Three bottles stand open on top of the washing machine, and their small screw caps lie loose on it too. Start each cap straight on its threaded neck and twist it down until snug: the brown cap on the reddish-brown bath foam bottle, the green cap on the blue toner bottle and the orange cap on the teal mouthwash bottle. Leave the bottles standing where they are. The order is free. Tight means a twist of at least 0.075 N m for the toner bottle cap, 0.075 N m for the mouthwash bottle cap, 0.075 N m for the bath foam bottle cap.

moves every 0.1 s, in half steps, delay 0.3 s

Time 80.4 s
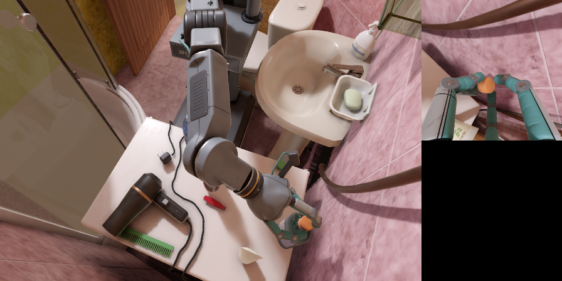C561 R548632273579550465488457411027t500475647i511507647m477513647e496598374

R499504501t500513495i485491490m516490493
R499506501t500525488i473484476m530482482
R501510501t500524488i473484475m530483481
R501510501500512500500t500525486i471483472m531481478
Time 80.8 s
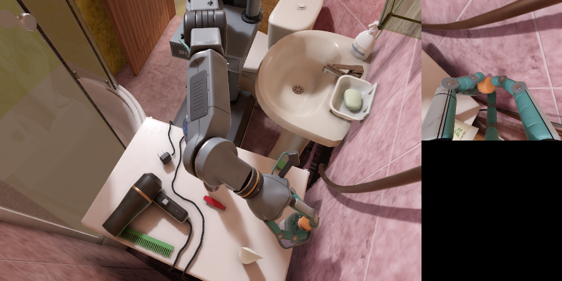C561 R548632273579550465488457411023t500476647i506504647m478513647e496598374

R501512501500524500500t500528484i468482467m534479474
R503512503501540501500t500530481i466480462m536477470
R503512506501550501500
R502512507503558503500t500529482
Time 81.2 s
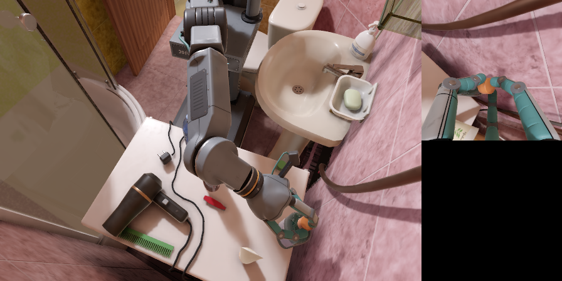C561 R549632273579549463485456411016t500480645i504503646m481513646e496596374

R500512508503560503500i466480462
R500512508502562504500
R502512507502560504500
R502512507503556503500
